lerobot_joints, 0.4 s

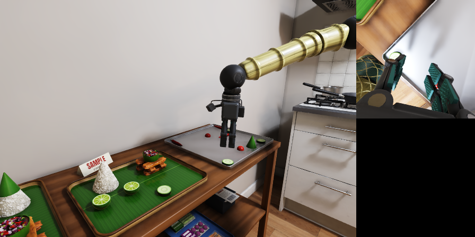R joints 139 50 36 112 -66 -69 28, 679 -325 926, 1 0 -100, 26 -97 0, 53. Torso joints 519. Camera 490 369 1195, 49 -83 -26, -86 -50 0
{"j1.pos": 139.3, "j2.pos": 50.4, "j3.pos": 36.1, "j4.pos": 111.8, "j5.pos": -66.3, "j6.pos": -69.1, "j7.pos": 27.9, "grip.pos": 48, "t1.pos": 519.4}

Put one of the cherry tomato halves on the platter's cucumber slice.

{"j1.pos": 144.1, "j2.pos": 59.3, "j3.pos": 31.9, "j4.pos": 111.9, "j5.pos": -69.7, "j6.pos": -74.1, "j7.pos": 17.8, "grip.pos": 48, "t1.pos": 518.1}
